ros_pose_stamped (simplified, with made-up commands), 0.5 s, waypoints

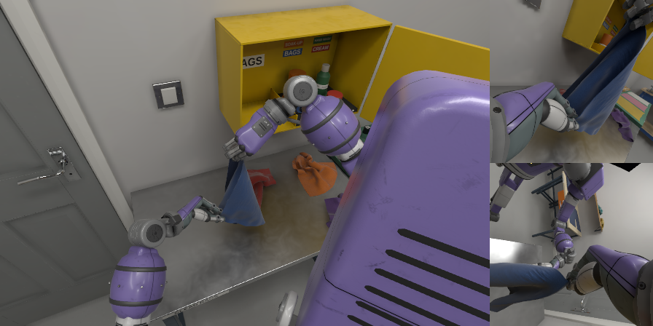R 545 -52 370, 45 41 -79, -63 78 4, 0, tips 13 46 123, 22 49 125, 3 51 126, -12 47 122. L 518 4 164, -28 -79 -55, -94 33 0, 0, tips 15 -39 126, 22 -53 126, 3 -49 126, -13 -47 122. Base. Camera 89 118 824, 65 -28 -70, -38 -92 2
right_pose: {position: {x: 0.5450, y: -0.0516, z: 0.3703}, orientation: {x: -0.311, y: 0.894, z: 0.124, w: 0.297}}
right_gripper: {position: 0.0000}
right_thumb: {thumb_x: 0.0132, thumb_y: 0.0458, thumb_z: 0.1234}
right_index: {index_x: 0.0219, index_y: 0.0490, index_z: 0.1252}
right_middle: {middle_x: 0.0031, middle_y: 0.0505, middle_z: 0.1263}
right_ring: {ring_x: -0.0125, ring_y: 0.0466, ring_z: 0.1219}
left_pose: {position: {x: 0.5182, y: 0.0045, z: 0.1640}, orientation: {x: 0.508, y: -0.718, z: 0.276, w: 0.388}}
left_gripper: {position: 0.0000}
left_thumb: {thumb_x: 0.0153, thumb_y: -0.0387, thumb_z: 0.1258}
left_index: {index_x: 0.0217, index_y: -0.0529, index_z: 0.1264}
left_middle: {middle_x: 0.0035, middle_y: -0.0494, middle_z: 0.1258}
left_ring: {ring_x: -0.0126, ring_y: -0.0472, ring_z: 0.1216}
base: {forward: 0.0000, left: 0.0000, turn_left: 0.000}

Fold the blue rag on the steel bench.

right_pose: {position: {x: 0.5445, y: -0.0484, z: 0.3634}, orientation: {x: -0.152, y: 0.941, z: 0.151, w: 0.263}}
right_thumb: {thumb_x: 0.0207, thumb_y: 0.0820, thumb_z: 0.1013}
right_index: {index_x: 0.0177, index_y: 0.0252, index_z: 0.1121}
right_middle: {middle_x: 0.0049, middle_y: 0.0366, middle_z: 0.1186}
left_pose: {position: {x: 0.5203, y: 0.0459, z: 0.1773}, orientation: {x: 0.540, y: -0.724, z: 0.270, w: 0.334}}
left_thumb: {thumb_x: 0.0211, thumb_y: -0.0836, thumb_z: 0.1002}
left_index: {index_x: 0.0187, index_y: -0.0256, index_z: 0.1124}
left_middle: {middle_x: 0.0056, middle_y: -0.0369, middle_z: 0.1179}
left_ring: {ring_x: -0.0126, ring_y: -0.0479, ring_z: 0.1216}
